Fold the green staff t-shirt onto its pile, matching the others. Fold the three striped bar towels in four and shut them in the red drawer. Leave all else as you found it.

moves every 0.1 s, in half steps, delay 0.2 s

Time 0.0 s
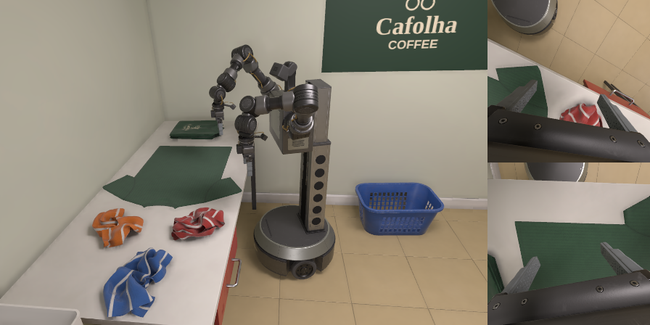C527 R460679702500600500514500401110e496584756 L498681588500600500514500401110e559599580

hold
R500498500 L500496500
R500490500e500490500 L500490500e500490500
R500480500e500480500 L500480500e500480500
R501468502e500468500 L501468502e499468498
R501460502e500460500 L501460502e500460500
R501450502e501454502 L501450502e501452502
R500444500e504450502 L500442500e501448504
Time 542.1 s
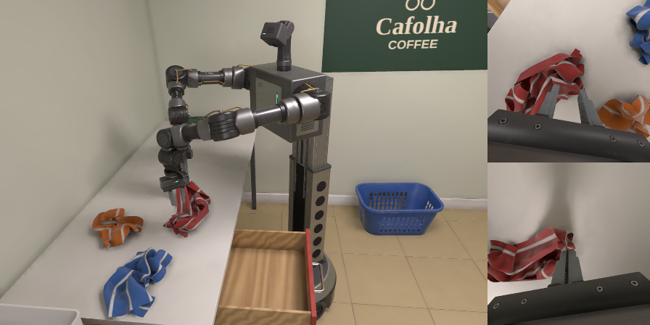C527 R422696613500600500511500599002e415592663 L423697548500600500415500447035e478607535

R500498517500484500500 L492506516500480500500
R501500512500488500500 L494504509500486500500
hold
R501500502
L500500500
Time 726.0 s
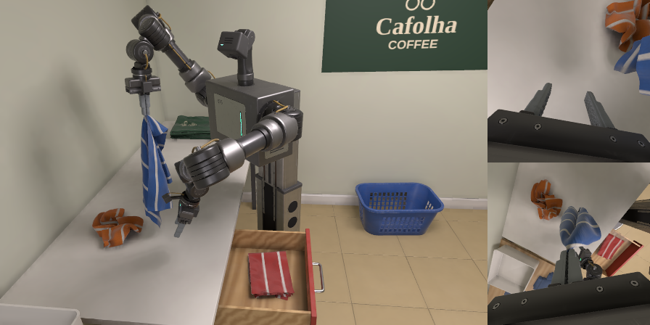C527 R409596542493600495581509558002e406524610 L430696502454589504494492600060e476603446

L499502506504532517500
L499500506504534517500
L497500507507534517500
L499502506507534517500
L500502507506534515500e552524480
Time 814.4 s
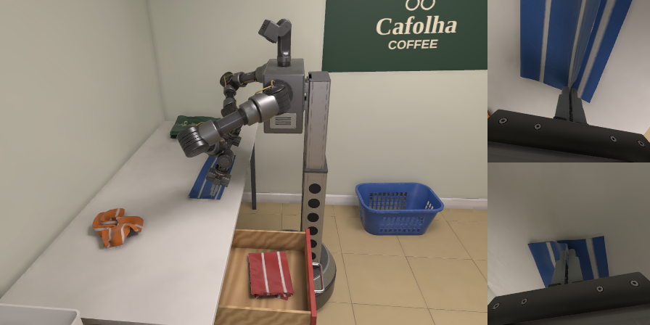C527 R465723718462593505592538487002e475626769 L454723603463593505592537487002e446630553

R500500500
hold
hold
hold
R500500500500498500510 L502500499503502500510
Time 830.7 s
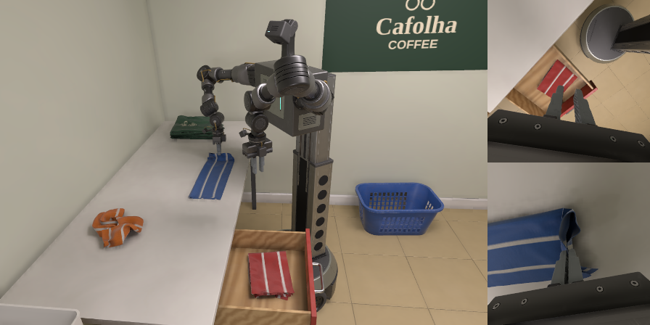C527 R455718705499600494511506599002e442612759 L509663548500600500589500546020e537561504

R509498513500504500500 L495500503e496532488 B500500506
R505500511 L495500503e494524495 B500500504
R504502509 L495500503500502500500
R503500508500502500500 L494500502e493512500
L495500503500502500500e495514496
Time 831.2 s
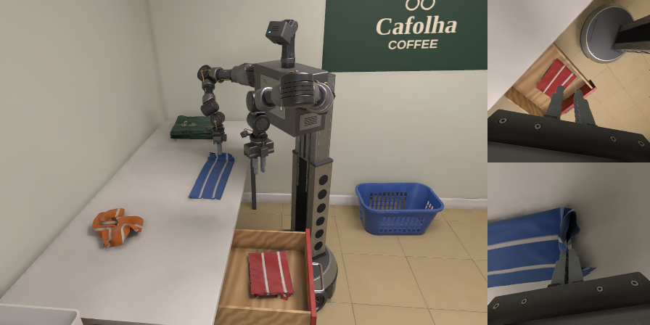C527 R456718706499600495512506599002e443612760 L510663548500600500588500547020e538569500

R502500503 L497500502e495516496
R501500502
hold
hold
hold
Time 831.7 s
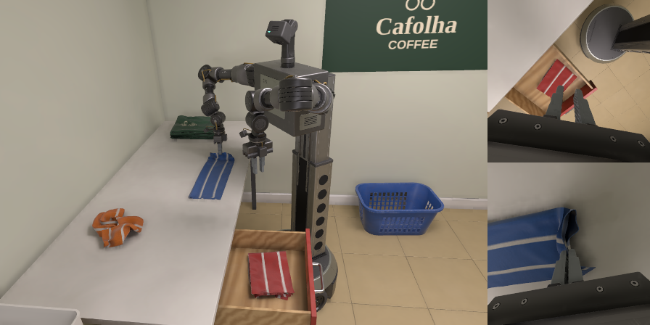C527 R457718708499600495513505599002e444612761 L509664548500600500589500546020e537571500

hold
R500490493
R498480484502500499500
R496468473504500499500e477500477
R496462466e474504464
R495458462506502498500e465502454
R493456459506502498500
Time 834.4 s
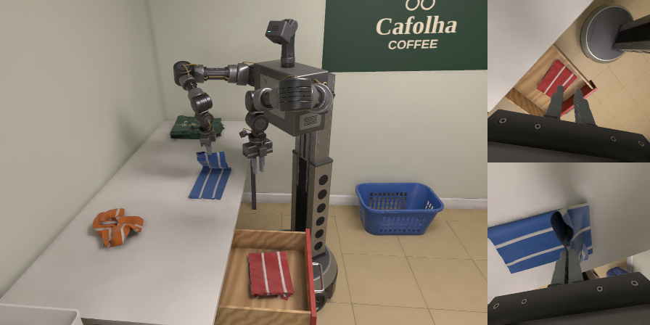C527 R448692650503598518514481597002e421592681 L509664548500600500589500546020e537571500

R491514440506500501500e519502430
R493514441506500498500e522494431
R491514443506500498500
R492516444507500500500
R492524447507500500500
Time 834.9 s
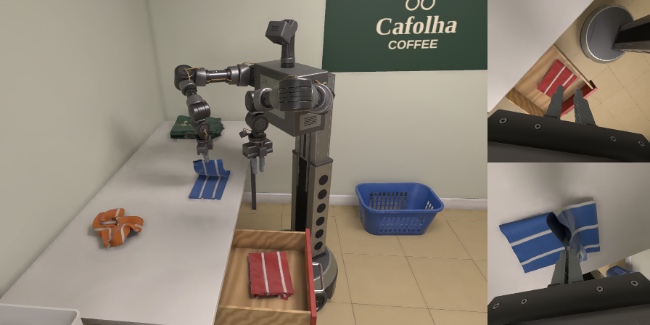C527 R445695635504597524514476596002e426593664 L509663548500600500589500546020e537571500

R492528447507500500500
R493534449507500500500
R494538450507500500500
R495542455507500500500
R494546457507500500500
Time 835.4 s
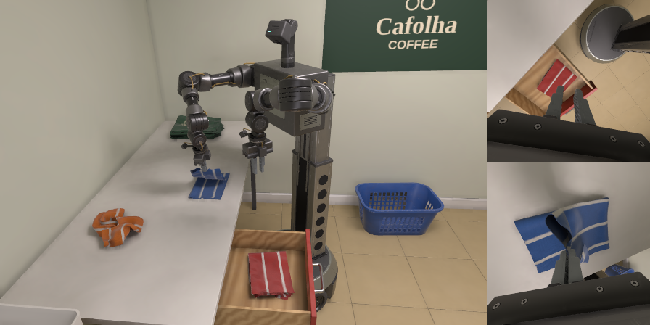C527 R443703620505595531514469594002e434601648 L509664548500600500589500546020e537571500

R494548465
R494550467504500499500
R494548475
R498544480503500500500
R498534487503500500500
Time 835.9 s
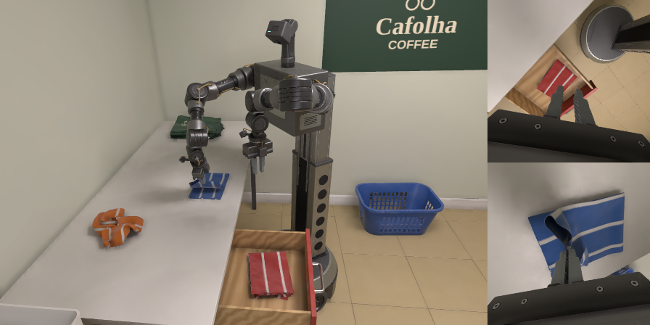C527 R442713612506593535514464592002e444612635 L509664548500600500589500546020e537571500

R499526491
R499514496
hold
hold
hold
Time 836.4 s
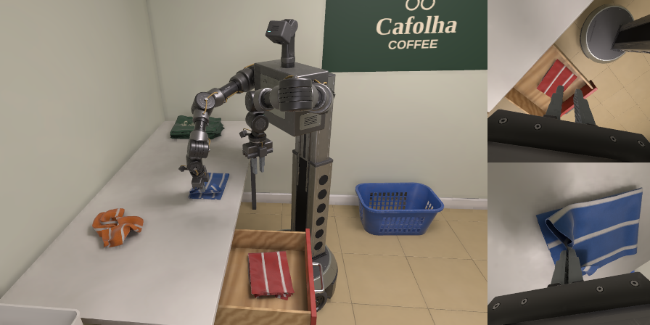C527 R442720609506593537514463592002e449618631 L509664548500600500589500546020e537571500

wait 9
R500504500
R499508498501498502510
R499510498
R498506497502500499521
R499502496
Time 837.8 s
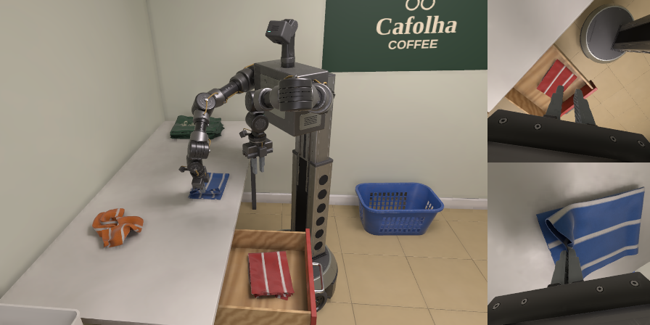C527 R442721609505593537513463592003e450619630 L509664548500600500589500546020e537571500

R500500493500500500500
R498502487498500501500
R497504478496500501500
R496504471494500502500
R496502463491500501500
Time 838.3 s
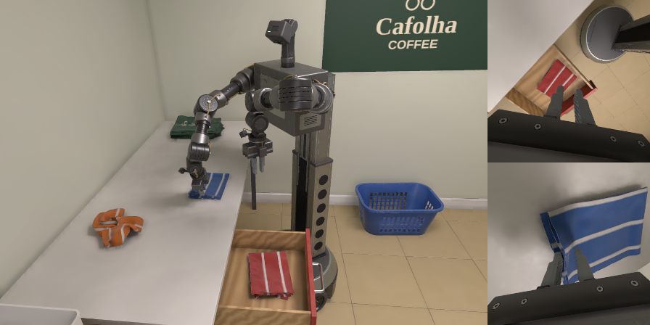C527 R441722606505593537513463592023e453621628 L509664548500600500589500546020e537571500

R494500465490500503500
R495496469490500503500
R497484478490500503500
R498470487488500501512
R497458502487500502500e438460547
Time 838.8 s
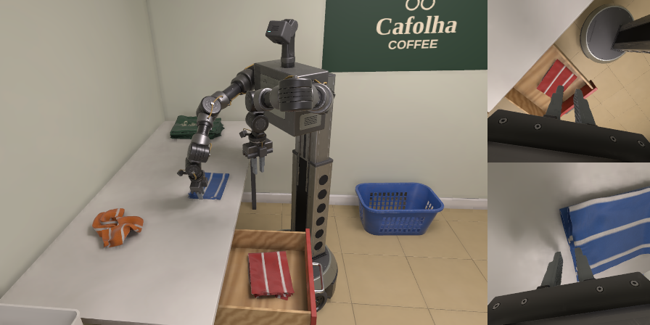C527 R440722598504595530514470594023e455620627 L509664548500600500589500546020e537571500

R502454516484500502524e424454569
R503464532482500503500
R506480540484500502517
R509496543487500499500
R507504537490500500500
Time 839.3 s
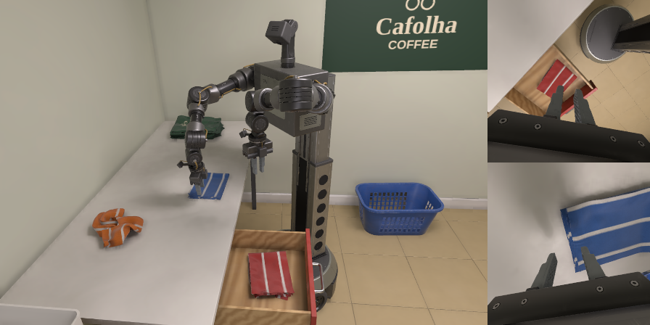C527 R440713602501599516514484598054e438611642 L509664549500600500589500546020e538571500

R505506524
hold
hold
hold
R508512504500500500503
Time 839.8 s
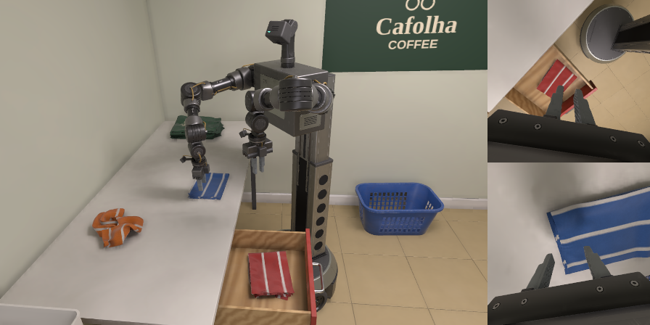C527 R441713607501599511514489598054e433611650 L509664549500600500589500546020e537571500

R513524508
R512534506
R504538502
R502546499
R500550500
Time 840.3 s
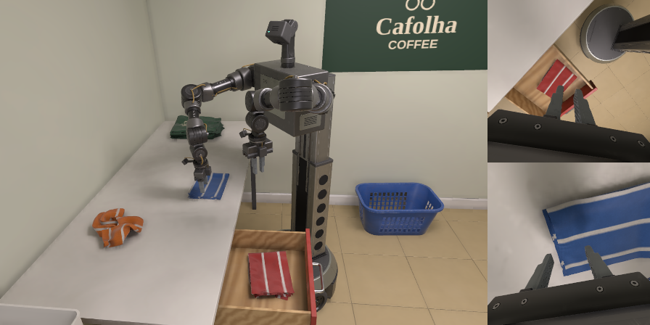C527 R443718608502599511514489598057e434615649 L509664549500600500589500546020e537571500

R501538502
R500522500
R500510500
R500506500500500500495
R500506503
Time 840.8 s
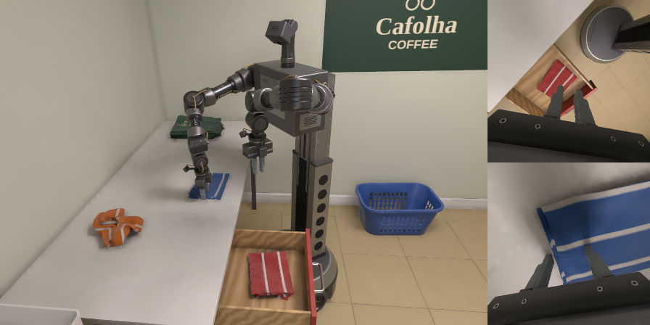C527 R443727608502599511514489598057e436621648 L509664548500600500589500546020e537571500

R499506506502500499490
R501504509504500499500
R501504512504500499495
R502504513504500499500
R500504514504500499494
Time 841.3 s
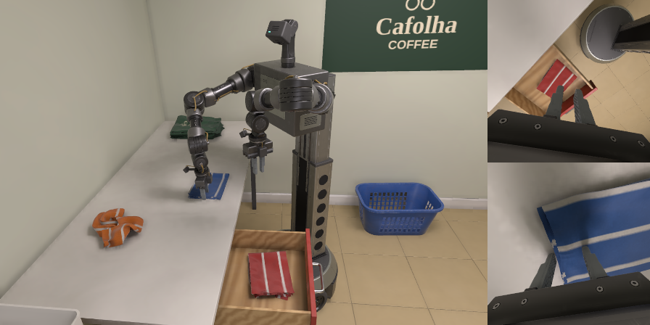C527 R443727608502599512514488598043e436621648 L509664548500600500589500546020e537571500

R500504514
R501504512504500499495
R501504512506500498500
R501504512506500498494
R502504513
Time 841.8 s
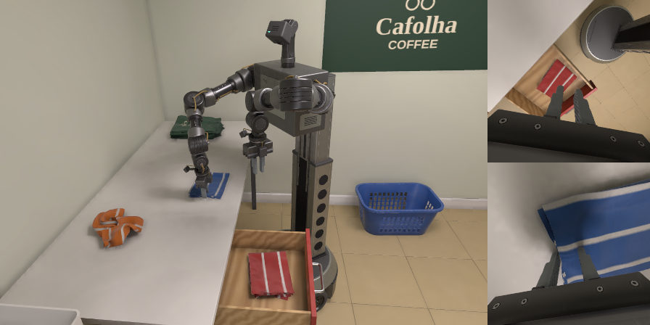C527 R444727610502599513514487598034e436621649 L509664548500600500589500546020e537571500

R502504513504500499495
R500504514504500499500
R501504512504500499495
R501504512504500499500
R501504509504500499494
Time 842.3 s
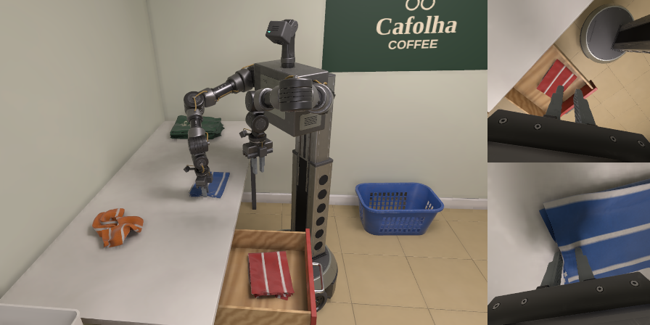C527 R444728612502599516514484598019e436622648 L509664548500600500589500546020e537571500

R501504512504500499500
R501504509504500499494
R501504509
R501506509503500500495
R501506509
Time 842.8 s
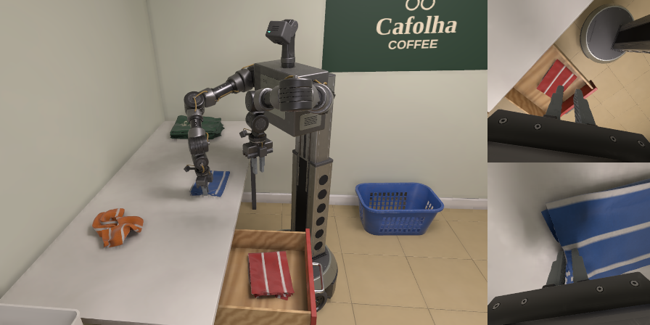C527 R444727613503598518514481597012e436622648 L509664548500600500589500546020e537571500

R501508509502500499495
R500508510503500498495
hold
R500512507
hold
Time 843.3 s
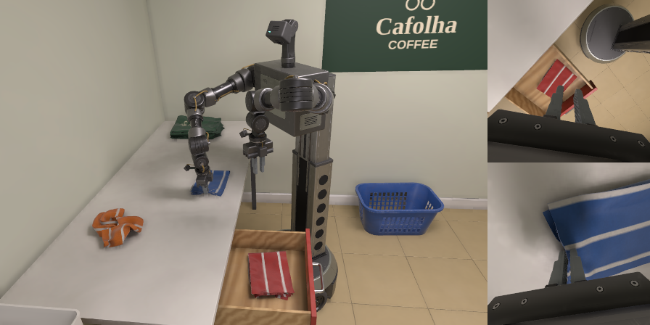C527 R444727615503598521514479597007e436621648 L509664548500600500589500546020e537571500

hold
R502504506
R500496507498500501500
R501486509496500501500
R501478509494500499500
R502470506493500500500e483470517
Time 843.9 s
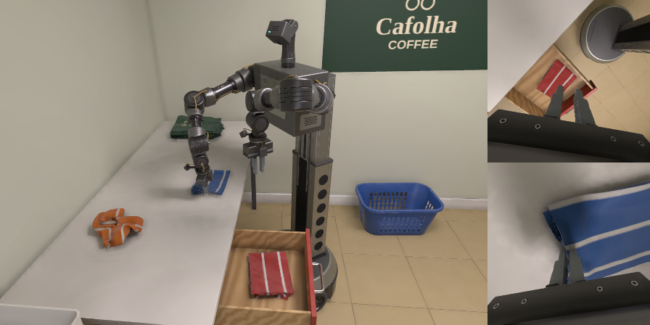C527 R444726615502598520514479597005e435620649 L509664548500600500589500546020e537571500

R502464506e484466519
R502464506496500501500
R502468506496500501490
R500474503496500501500
R500484503
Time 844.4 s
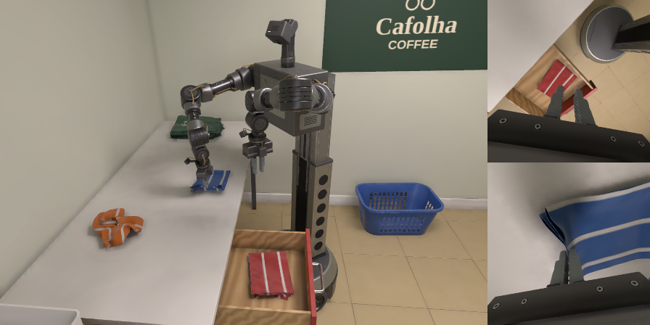C527 R445718617502599516514484598004e431613655 L509664548500600500589500546020e537571500

R501492502
hold
hold
hold
hold
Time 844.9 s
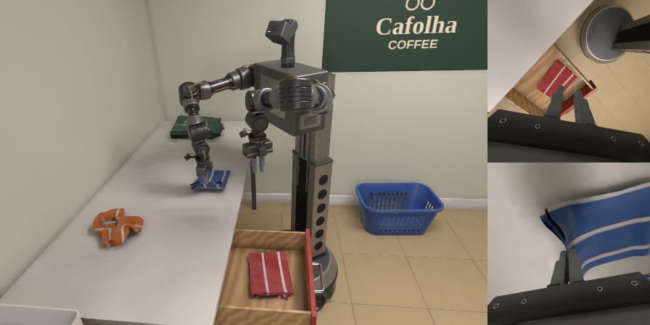C527 R445715618502599514514486598004e430612656 L509664548500600500589500546020e537571500

hold
R501488509
R503476518497500500500
R503460528496500501500
R504450537493500500500
R503438539493500500500
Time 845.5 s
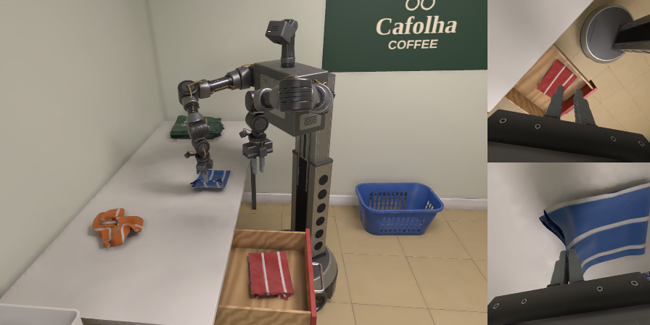C527 R445711620502599513514487598004e428609660 L509664548500600500589500546020e537571500

R506434540493500500500
R507432537494500499500
R507432534494500499500e488444548
R507430534496504501500
R509426533496508501500
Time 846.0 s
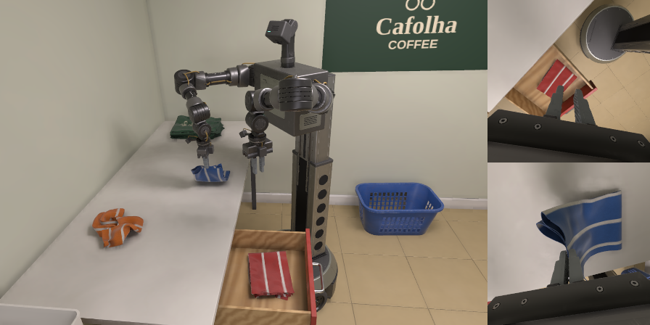C527 R447693631501600506514494599004e423597674 L509664548500600500589500546020e537571500

R513420532496512501500
R518416532496514501500e505430541
R524418527496516501500e512416531
R528424522497516500500e518418522
R529440514497516500500e514438517
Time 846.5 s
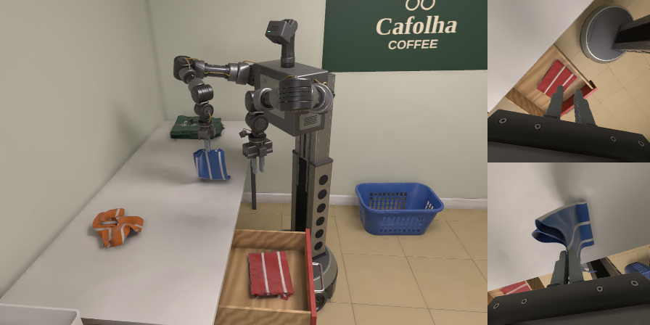C527 R451673638500600501525499597004e423580684 L509663549500600500589500546020e537571500

R528456505497518500500e513458505
R530468498500522500500
R533474488500524500500
R540480481500526500500
R547480476500528500500
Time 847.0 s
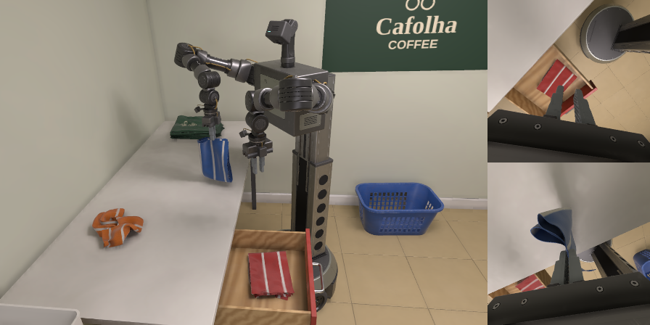C527 R459663638500600500542500591004e426568684 L509664549500600500589500546020e537571500

R552482470500528500500
R555484463500528497500
R561488454500528497500
R563490450500528500500
R560494450500524500500
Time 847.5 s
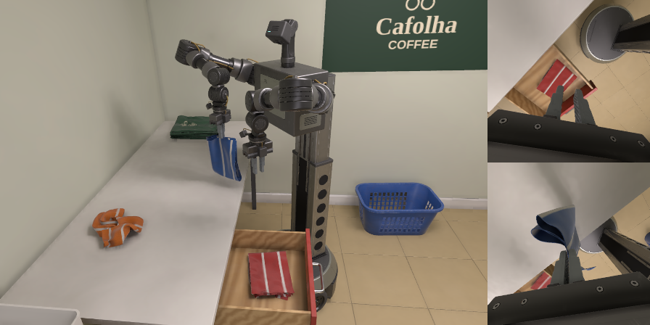C527 R472659629500600500563500578004e432564670 L509664549500600500589500546020e537571500

R554494452500522500500
R543498460499518498500e530492449
R531498471497512500500
R515500487500506500500
R505500497500502500500
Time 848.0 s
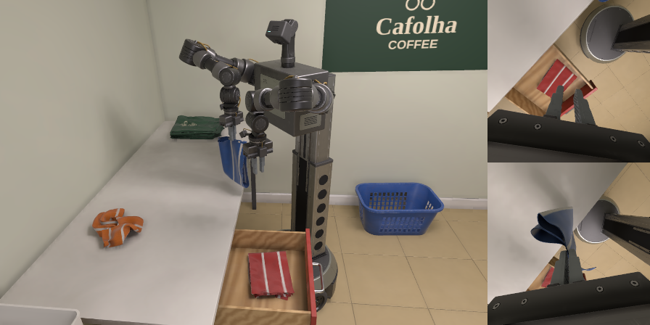C527 R483658620500600500574500568004e440561654 L509664548500600500589500546020e537571500

hold
hold
hold
hold
hold
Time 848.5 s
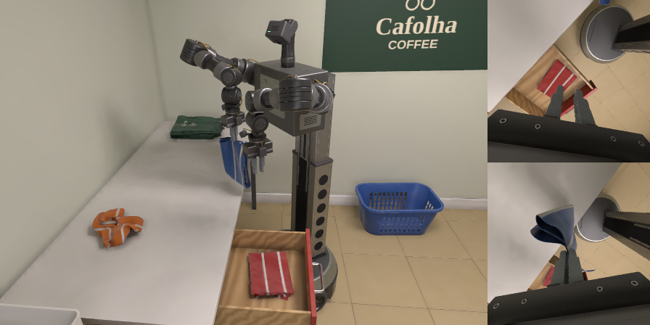C527 R483658619500600500574500567004e440561653 L509664548500600500589500546020e537571500

hold
hold
B500500501
B501500507
B502500518
